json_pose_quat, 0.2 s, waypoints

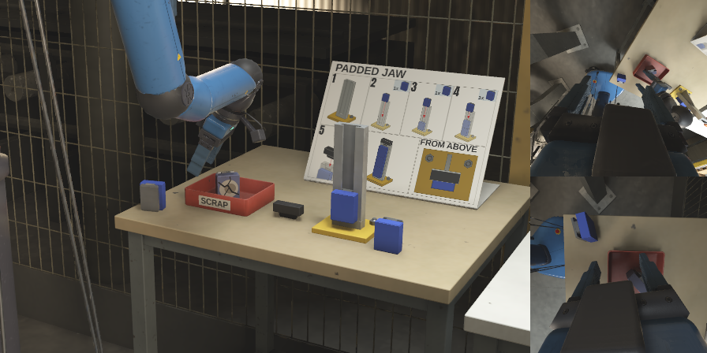R 529 -228 896, 11 45 -89, 99 -14 5, 72. L 632 -87 1179, 0 0 -100, 0 -100 0, 94. Base. Camera -1260 -673 1460, 94 16 -31, 17 -99 0
{"right": {"position": [0.529, -0.228, 0.896], "rotation": [0.136, -0.729, -0.642, -0.195], "gripper": 0.072}, "left": {"position": [0.632, -0.087, 1.179], "rotation": [0.000, -1.000, 0.000, 0.000], "gripper": 0.094}, "base": [0.000, 0.000, 0.000]}

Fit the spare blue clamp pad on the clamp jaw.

{"right": {"position": [0.526, -0.206, 0.893], "rotation": [0.154, -0.628, -0.745, -0.163]}, "left": {"position": [0.632, -0.088, 1.179]}, "base": [0.000, -0.001, -0.001]}
